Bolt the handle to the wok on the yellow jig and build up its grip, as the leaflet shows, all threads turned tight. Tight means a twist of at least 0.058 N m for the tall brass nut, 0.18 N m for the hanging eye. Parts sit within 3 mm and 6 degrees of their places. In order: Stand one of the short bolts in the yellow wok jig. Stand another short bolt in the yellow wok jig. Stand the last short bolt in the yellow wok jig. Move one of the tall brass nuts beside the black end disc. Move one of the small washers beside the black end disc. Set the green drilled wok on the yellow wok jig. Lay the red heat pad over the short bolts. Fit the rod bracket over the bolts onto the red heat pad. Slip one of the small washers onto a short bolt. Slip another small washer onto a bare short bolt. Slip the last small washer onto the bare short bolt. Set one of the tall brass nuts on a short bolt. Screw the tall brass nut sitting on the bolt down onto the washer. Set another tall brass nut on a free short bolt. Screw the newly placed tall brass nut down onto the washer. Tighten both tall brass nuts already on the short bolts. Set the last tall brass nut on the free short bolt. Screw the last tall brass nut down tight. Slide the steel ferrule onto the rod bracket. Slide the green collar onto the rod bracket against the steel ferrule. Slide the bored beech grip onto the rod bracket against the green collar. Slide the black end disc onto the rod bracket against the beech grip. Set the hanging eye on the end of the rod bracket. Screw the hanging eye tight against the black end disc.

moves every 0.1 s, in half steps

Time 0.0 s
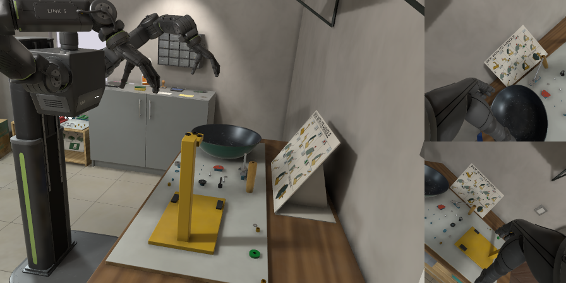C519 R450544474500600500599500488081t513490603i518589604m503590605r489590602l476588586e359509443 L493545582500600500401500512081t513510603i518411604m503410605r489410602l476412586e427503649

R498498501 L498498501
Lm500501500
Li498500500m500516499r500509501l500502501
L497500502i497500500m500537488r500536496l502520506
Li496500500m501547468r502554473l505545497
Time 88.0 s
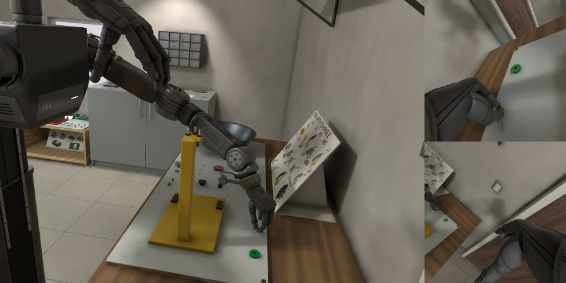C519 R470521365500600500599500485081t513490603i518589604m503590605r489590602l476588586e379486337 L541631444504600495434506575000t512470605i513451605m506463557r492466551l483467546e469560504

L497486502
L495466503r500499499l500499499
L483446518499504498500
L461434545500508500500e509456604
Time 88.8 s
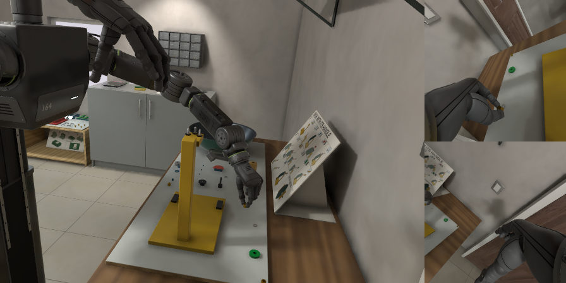C519 R470521365500600500599500486081t513490603i518589604m503590605r489590602l476588586e379487337 L530619459505600495440507580000t513470605i513451605m506463556r492465550l482466545e468550533

L423500626499510503500
L424502628501510502500
L425504629501508502500e432480603
L425504629501508502500e426474598
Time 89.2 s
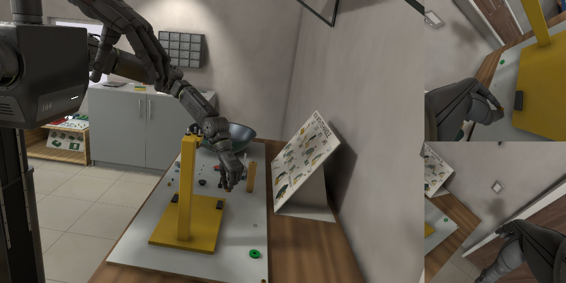C519 R470521365500600500599500486081t513490603i518589604m503590605r489590602l476588586e379487337 L518619481504600495444507583000t513470605i513451605m506463556r492465550l482466545e457547553

L427502628499508503500
L427502628501508502500
L427504628500510500500
L426508626500512500500
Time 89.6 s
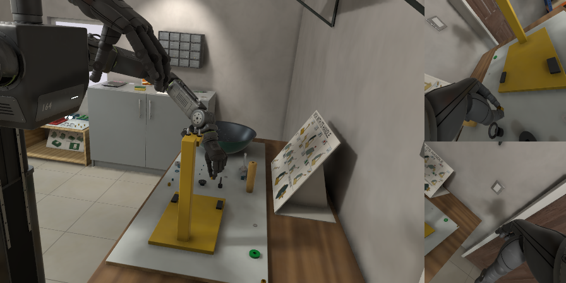C519 R470521366500600500599500485081t513490603i518589604m503590605r489590602l476588586e379486337 L506620502504600495448506585000t513470605i513451605m506463556r492465550l482466545e443543568

L428520615501518502500
L436536598501526502500
L450550569500528500500
L470554542500520500500
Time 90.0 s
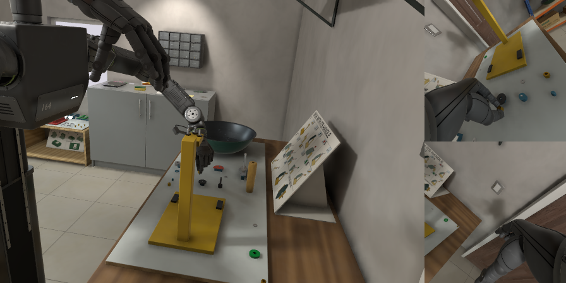C519 R470521366500600500599500485081t513490603i518589604m503590605r489590602l476588586e379486337 L495625519503600494459506591000t513470605i513451605m506463556r492465550l482466545e432542574

L485544517
L494526506
hold
L498502501
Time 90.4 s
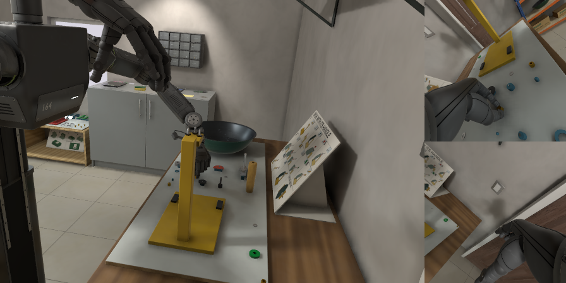C519 R471521366500600500599500485081t513490603i518589604m503590605r489590602l476588586e379486337 L493631521502600494463506593000t513470605i513451605m506463556r492465550l482466545e432545574

hold
hold
hold
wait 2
L499500498
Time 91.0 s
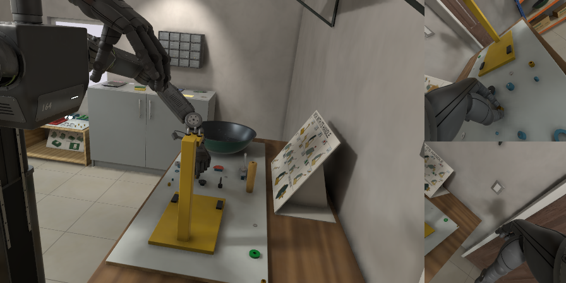C519 R470521366500600500599500485081t513490603i518589604m503590605r489590602l476588586e379486337 L493631522502600494463506593000t513470605i513451605m506463556r492465550l482466545e433545574

hold
hold
hold
Lt500496499i500503499
Lt500499500i500500501
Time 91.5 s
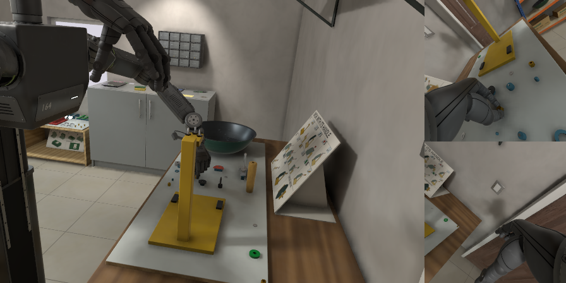C519 R470521366500600500599500485081t513490603i518589604m503590605r489590602l476588586e379486337 L493631521502600494463506593000t513470605i513451605m506463556r492465550l482466545e433545574

Lt500501500i500499500
Lt500502500i500499500
Lt500503500i500498499
Lt500504500i500497500
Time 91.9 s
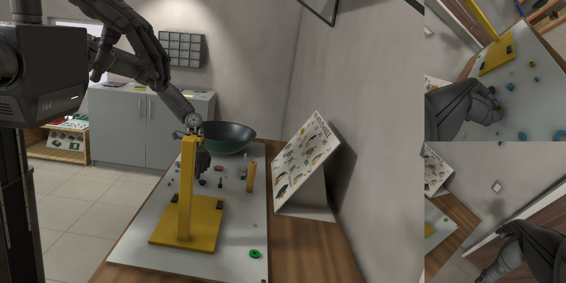C519 R470521365500600500599500485081t513490603i518589604m503590605r489590602l476588586e379486337 L493631521502600494463506593002t513471605i513448605m506463556r492465550l482466545e433545573

Lt500507500i500495500m500500502r500500502l500500501
Lt500508500i500497500
Lt500507500
Lt500505500m500500502r500500502l501502503
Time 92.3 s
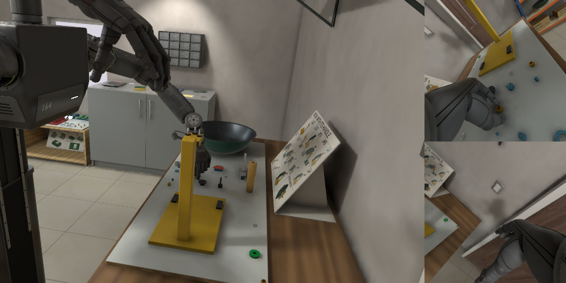C519 R470521365500600500599500485081t513490603i518589604m503590605r489590602l476588586e379486337 L493631521502600494463506593010t513477604i513445605m506463558r492466552l482466546e433545574

hold
Lm499500502l500501503
Lm499500502r500500502
hold
Lt500501501m500500502l500500501
Lr500501501
L498496501t500500501
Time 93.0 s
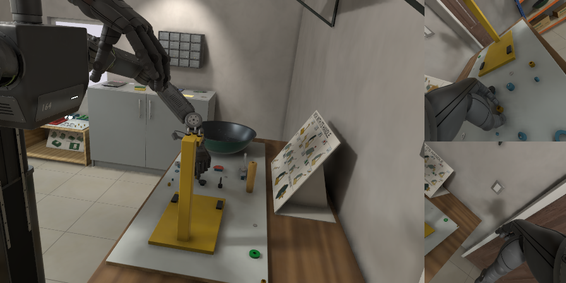C519 R470521365500600500599500485081t513490603i518589604m503590605r489590602l476588586e379486337 L493631521502600494463506593011t513478605i513445605m505463562r492466555l482467550e433545574

L498484501
L497468499
L499458498t500498500
L499458498
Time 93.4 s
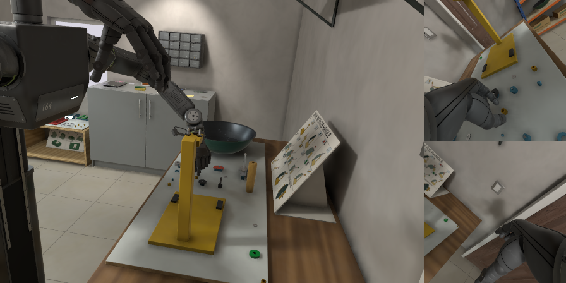C519 R470521366500600500599500485081t513490603i518589604m503590605r489590602l476588586e379486337 L493626521502600495463506593010t513477605i513445605m505463562r492467555l482467550e432543575

L498472501
hold
L497496499
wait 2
Li499500500
Lt500504500i499495501
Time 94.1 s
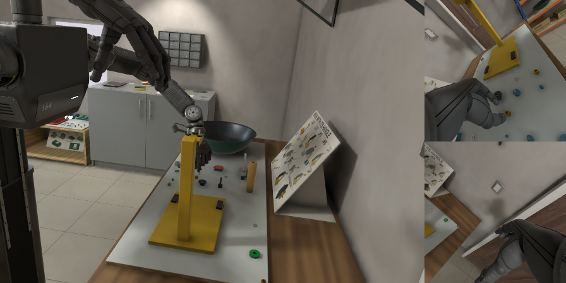C519 R471521366500600500599500485081t513490603i518589604m503590605r489590602l476588586e379486337 L493624521502600494463506593009t513476605i513445605m505463562r492467555l482467550e431542575

Lt500514502i499484502
Lt500526500i500474500
Lt500529498i500472497
Lt500522497
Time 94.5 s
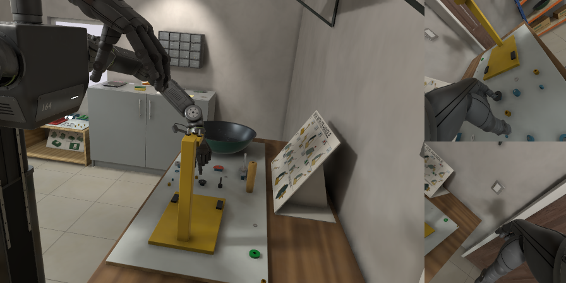C519 R470521366500600500599500485081t513490603i518589604m503590605r489590602l476588586e379486337 L493624521502600494463506593037t513494606i512425607m505463562r492467555l482467550e431542575

hold
hold
hold
L508496483500498500500t500498500i500507501
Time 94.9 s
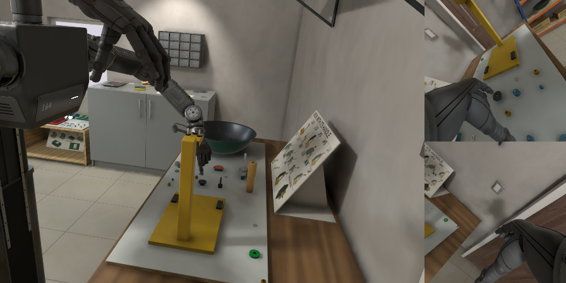C519 R470521366500600500599500485081t513490603i518589604m503590605r489590602l476588586e379486337 L493624521502600494463506593060t513510603i512411604m505463562r492467555l482467550e431542575

L521496462500492500500t500493501i500513495e529502486
L537496432500486500500t500490498i500516489e546510475
L552494408500480500500t500487492i501512487e564510462
L559494391500476500500t500487487i501510492e575514450
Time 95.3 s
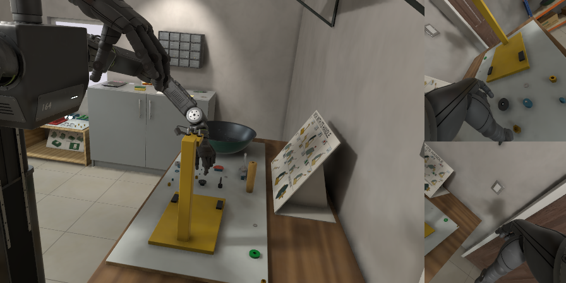C519 R470521366500600500599500485081t513490603i518589604m503590605r489590602l476588586e379486337 L498623512502600495457506590040t513499602i513429595m505463562r492467555l482467550e437543572

L567492384500474500500t500490489i501510497
L570492381502472499500t500489493i501510499
L574494384502472499500t501490497i502512499
L575494385501472497500t501490499i500505500
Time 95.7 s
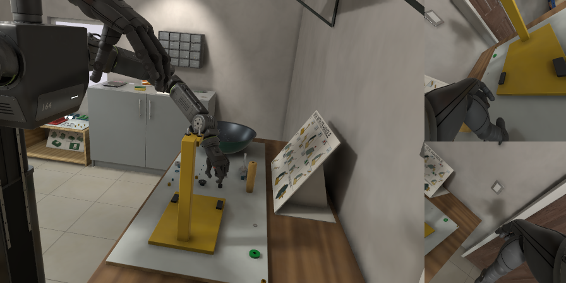C519 R471521365500600500599500485081t513490603i518589604m503590605r489590602l476588586e379486337 L510623492502600496443505582020t513485591i514441591m505463562r492467555l482467550e451545561

L578496386499472498500t501490500i500505500
L579496387499474498500t501493500i500502500
L581498386500476500500t500498500i500501500
L582500388502476499500t500503499i501505499m500500499r500499499l500500499
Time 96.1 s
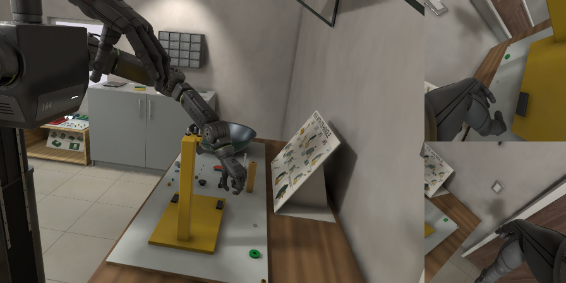C519 R470521365500600500599500485081t513490603i518589604m503590605r489590602l476588586e379486337 L524622473503600496432505573009t514476591i515445592m505463562r492467555l482467550e462550544

L581502391502478499500t500502500i500501500m500500501r500499500l501500500
L574508398501480497500t500499500m500500501
L564518412501482497500t500497499i500501499m500500499r499500500l500500499
L542530441t500498500i500499500m500501500r500501500l500500501
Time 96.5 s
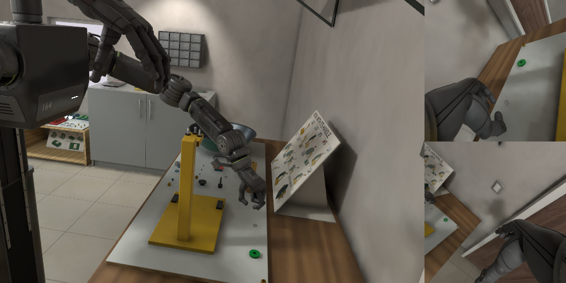C519 R471521365500600500599500485081t513490603i518589604m503590605r489590602l476588586e379486337 L537624455503600497424504565009t514477590i515447591m505463562r492466555l483467550e470554522

L522536468500492500500t500499500i500501500m500501500l500500501
L508530490t500498499i500502499m500500499r500500499l500500499
Lt501499500i500499500m500499500r500500501l500499500
Lr500500501l500499500
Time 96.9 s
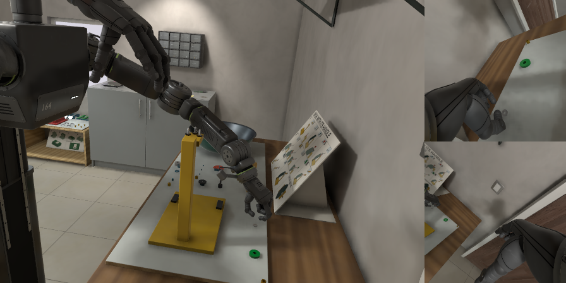C519 R470521365500600500599500485081t513490603i518589604m503590605r489590602l476588586e379486337 L540628451503600497422504562006t514475590i515448591m505464561r492466555l482467550e470557514

Lt500500501m500500501r500500501l500500501
L497500502
hold
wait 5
L496498505
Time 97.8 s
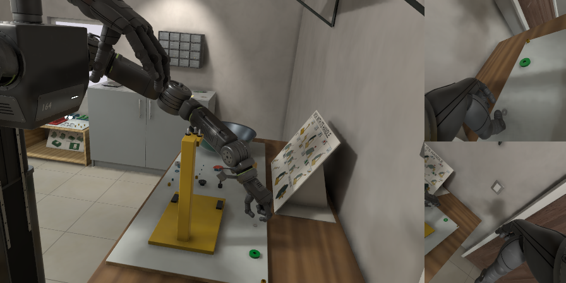C519 R470521365500600500599500485081t513490603i518589604m503590605r489590602l476588586e379486337 L540629451503600497422504562007t514475591i515446591m505464562r492466556l482467550e470558513

hold
hold
hold
L498512504499500498500e502502492
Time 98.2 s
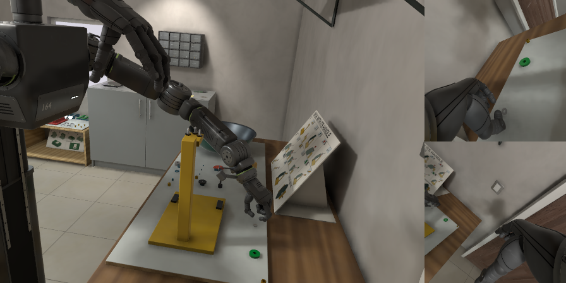C519 R470521365500600500599500485081t513490603i518589604m503590605r489590602l476588586e379486337 L540629451503600497422504562007t514475591i515446591m505464562r492466556l482467550e470558514

L498526504
L498532504
L499530503
L499520503
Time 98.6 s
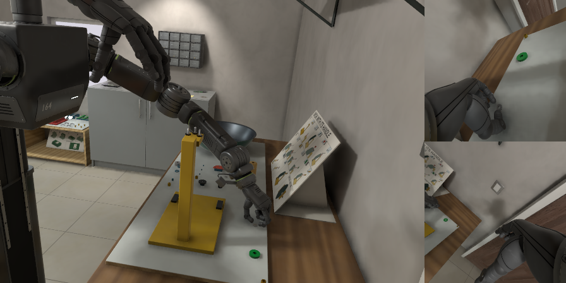C519 R470521365500600500599500485081t513490603i518589604m503590605r489590602l476588586e379486337 L540634452504600497422505562007t514475591i515446591m505464562r492466556l482467550e469559512

hold
hold
hold
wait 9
Lt500495500i500504500
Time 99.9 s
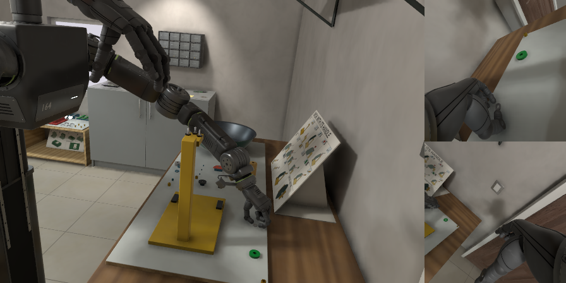C519 R470521365500600500599500485081t513490603i518589604m503590605r489590602l476588586e379486337 L540635452504600497422505562007t514475590i515446591m505464562r492466556l482467550e469560511

hold
Li500504500
Lt500498500i500504500
L497498502i500504500
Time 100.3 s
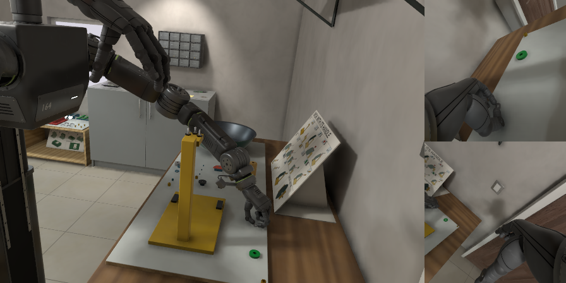C519 R470521365500600500599500485081t513490603i518589604m503590605r489590602l476588586e379486337 L540635452504600497422505562001t514471590i515450591m505464562r492466556l482467550e469560511

Lt500501500i500502500
Li500502499r500500499l500500499
L497500502t501498498i501503498m500500498r500500497l500500498
Lm500500497l501500498
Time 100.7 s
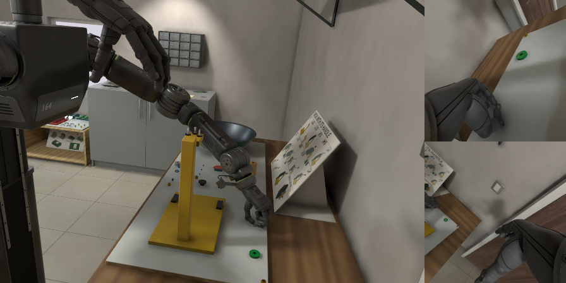C519 R470521365500600500599500485081t513490603i518589604m503590605r489590602l476588586e379486337 L540635452504600497422505562001t514471590i515451592m505464562r492466555l482467550e469560511

Lt501496498i501504498l501500498
Lm500500497r500500498l501500498
Lt500496499m500500497r500500498l500500498
Lr500500498l500500498
Lm500500497r500500498l500500498
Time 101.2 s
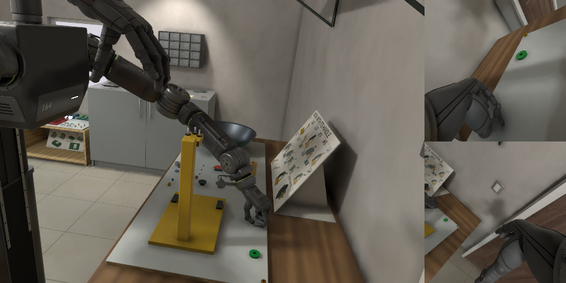C519 R470521365500600500599500485081t513490603i518589604m503590605r489590602l476588586e379486337 L540635452504600497422505562001t515471590i516452591m505464557r492467551l482467546e469560511

L497496502
L497480502
L494460509
L481440532m500499499r500499499l500499499
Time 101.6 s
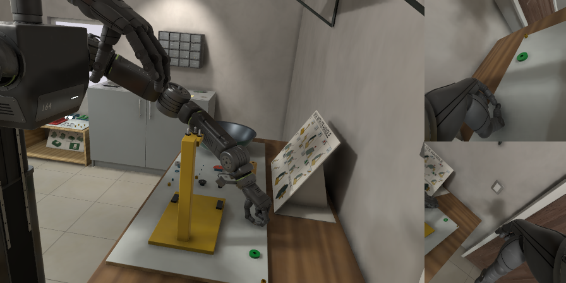C519 R471521365500600500599500485081t513490603i518589604m503590605r489590602l476588586e379486337 L540634452504600497422505562001t514471590i516452591m505464555r492467550l482467545e469559513

L466432561
L451434588
L442438604
L437446611r499499499l500499499
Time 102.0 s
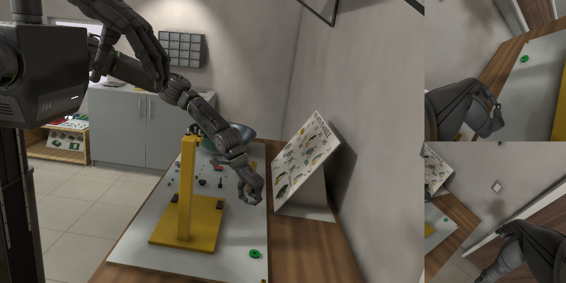C519 R470521365500600500599500485081t513490603i518589604m503590605r489590602l476588586e379486337 L535623462505600497422505562002t514471590i516452591m505463554r492466549l482466544e467553533

L436450617e451458624
L437458619e444456614
L437464621
L437472621
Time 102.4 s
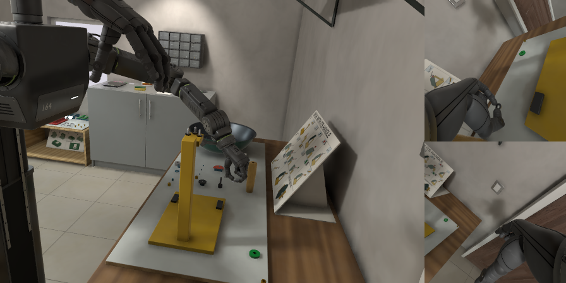C519 R470521365500600500599500485081t513490603i518589604m503590605r489590602l476588586e379486337 L524614484505600497422506562002t514471590i516452591m505463554r491465548l482465544e458546553

L438482623
L442502623
L446526620501500502500
L453554613
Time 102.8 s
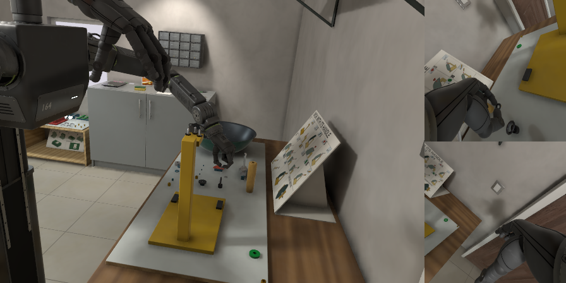C519 R470521366500600500599500485081t513490603i518589604m503590605r489590602l476588586e379486337 L515613502505600497422505562002t514471590i516452591m505463554r491465548l482465544e445541567

L461574603
L468586586
L477584566
L484574542
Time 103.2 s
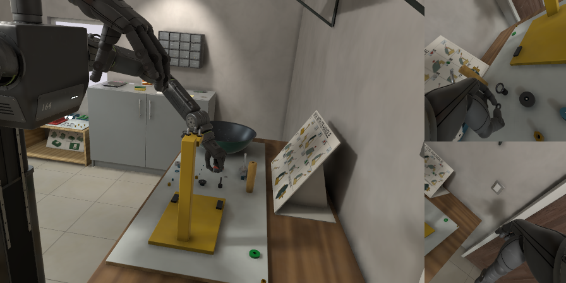C519 R470521366500600500599500485081t513490603i518589604m503590605r489590602l476588586e379486337 L509627519504600497422505562002t514471590i516452591m505463554r491465548l482465544e439543571

L491558523
L494536509e512508489
Le510502493
hold
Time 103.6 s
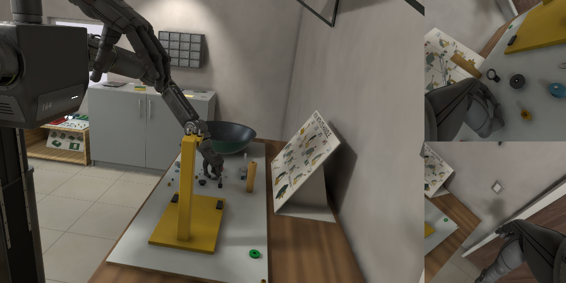C519 R471521366500600500599500485081t513490603i518589604m503590605r489590602l476588586e379486337 L508635522504600497422505562002t514471590i516452591m505463554r491465548l482465544e440545569

hold
hold
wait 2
L499498498
L501500497
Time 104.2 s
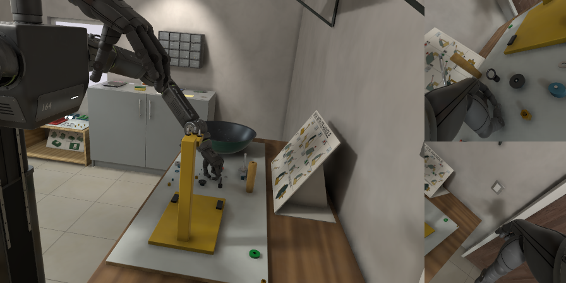C519 R470521366500600500599500485081t513490603i518589604m503590605r489590602l476588586e379486337 L508635522504600497422505562002t514471590i516452591m505463554r491465548l482465544e440545569

Lt501495498i500504499r500499500
hold
hold
Lt501498499i501502499
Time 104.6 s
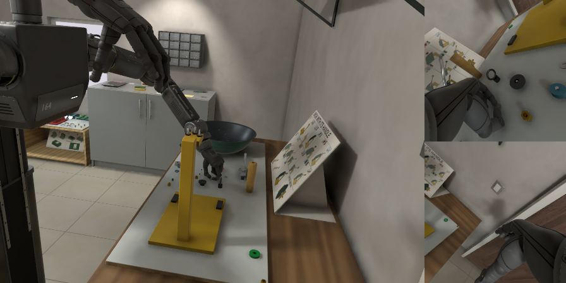C519 R470521366500600500599500485081t513490603i518589604m503590605r489590602l476588586e379486337 L508635522504600497422505562001t515471590i515452592m505463554r491464548l482465543e440545569

Lt499500500i500500499r500501500
Lt500501500i500499500
Lt500502500i500498500
Lt500503500i500497500
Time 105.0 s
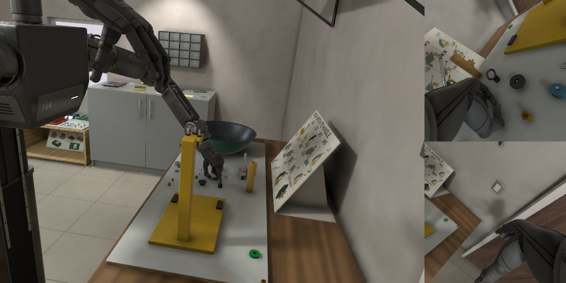C519 R470521365500600500599500485081t513490603i518589604m503590605r489590602l476588586e379486337 L508635522504600497422505562002t515472590i515451591m505463554r491465548l482465543e441545569

Lt500504500i500496500
L497498499t500504500
hold
Lt500503501
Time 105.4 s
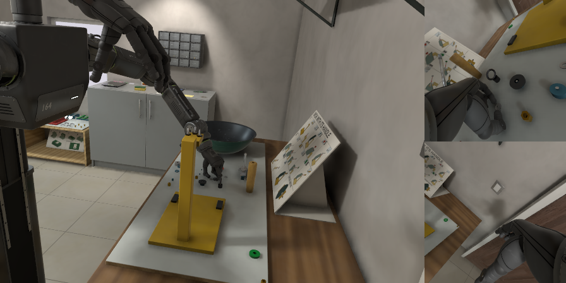C519 R470521366500600500599500485081t513490603i518589604m503590605r489590602l476588586e379486337 L508635522504600497422505562008t515476590i515447591m505463554r491465548l482465543e440545569

Lt500500501
hold
Lt500499500
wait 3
R497498492501502497500
R497496481501506494500
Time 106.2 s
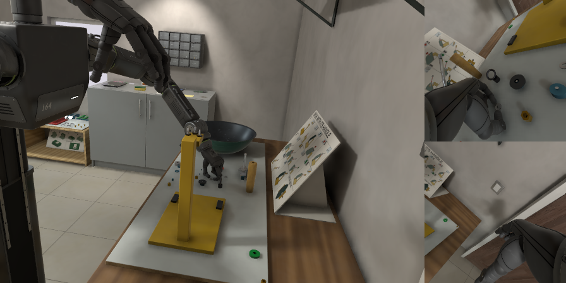C519 R470521365501600500599500485081t513490603i518589604m503590605r489590602l476588586e379487337 L508635522504600497422505562008t515475590i515447592m505463554r491465548l482465543e440545569

R496496464503510491500e481516493
R494494451507516488500e472522490
R492496438507520486500e467532486
R493498428509522482500e465544483
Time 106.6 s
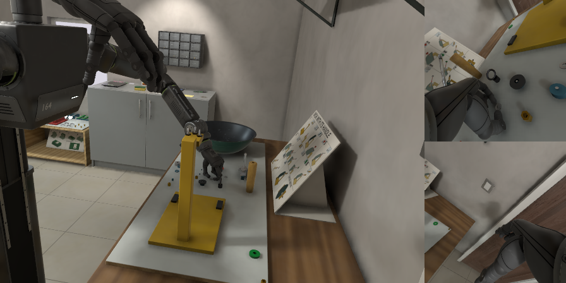C519 R470520357508600504597493476081t513490603i518589604m503590605r489590602l476588586e375491335 L508635522504600497422505562008t515475590i515447592m505463554r491465548l482465543e440545569

R495504420510524479500e465556480 Lm500500502r500500501l500500501
R497512420513524477500e468568478
R502518424513522477500e477576477
R512526435515520476500e489584476 Lr500500501
